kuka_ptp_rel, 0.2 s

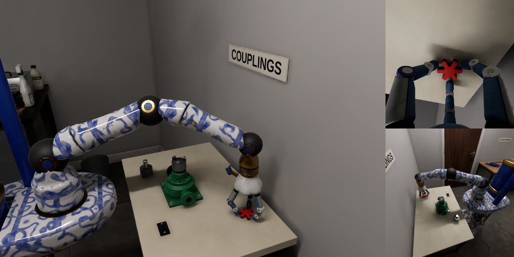R joints -1 66 -40 57 39 68 -24, 647 -183 841, 0 -1 -100, 98 -19 0, 51, tips 0 -33 147, 29 17 147, -29 17 147. Torso joints 516. Base. Camera 268 -832 1482, 27 87 -41, 95 -31 -3

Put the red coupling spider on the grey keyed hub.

PTP_REL {A1 0.39, A2 0.37, A3 0.32, A4 -0.49, A5 0.12, A6 0.33, A7 -0.01}
GRIP(41.0)
SET_thumb({thumb_x 0.0, thumb_y 2.0, thumb_z 0.0})
SET_index({index_x -1.0, index_y -1.0, index_z 0.0})
SET_middle({middle_x 2.0, middle_y -1.0, middle_z 0.0})
